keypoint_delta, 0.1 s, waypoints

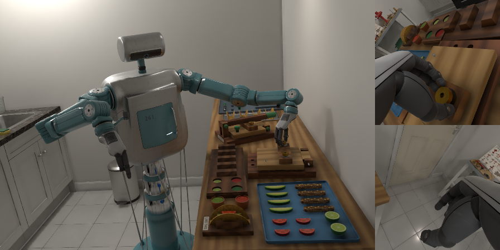R -250 458 989, 15 99 7, 36 1 -93, 29, tips 15 17 124, 15 77 125, 6 43 74. L 388 626 1497, 1 100 1, 65 -1 76, 33, tips 15 -18 124, 24 -67 125, 6 -66 125. Base. Camera 734, -3 31 95, 99 11 0

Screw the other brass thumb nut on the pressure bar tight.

R500500501502501494499500503t500500500m500500500 L500500500497500508503500492t500497500i500497500m500496500 B500500500
